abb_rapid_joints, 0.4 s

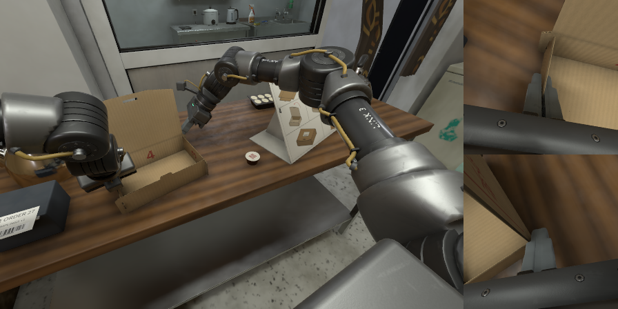R joints 104 30 -107 68 -45 35 -110, 695 -159 63, 17 63 -75, 97 -26 1, 0. L joints 117 2 -118 101 -68 -11 16, 599 64 33, 54 8 -84, 14 -99 0, 1. Torso joints 672. Base. Head -29 40. Camera 123 -41 439, 67 -37 -65, -48 -88 0
T_ROB_R: MoveAbsJ [103.6,29.6,-107.5,68.4,-44.5,35.2,-109.8], vmax, fine, tool0;
T_ROB_R: g_MoveTo 0.0;
T_ROB_L: MoveAbsJ [116.9,2.2,-117.7,101.3,-68.3,-10.6,15.5], vmax, fine, tool0;
T_ROB_L: g_MoveTo 1.4;
Set_torso [671.9];
Set_base [0.0,0.0,0.0];
Set_head [-28.7,40.3];

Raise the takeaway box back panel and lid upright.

T_ROB_R: MoveAbsJ [102.2,21.7,-111.6,52.9,-43.7,43.5,-113.3], vmax, fine, tool0;
T_ROB_L: MoveAbsJ [116.2,2.3,-118.0,100.5,-67.8,-10.5,15.3], vmax, fine, tool0;
T_ROB_L: g_MoveTo 0.4;
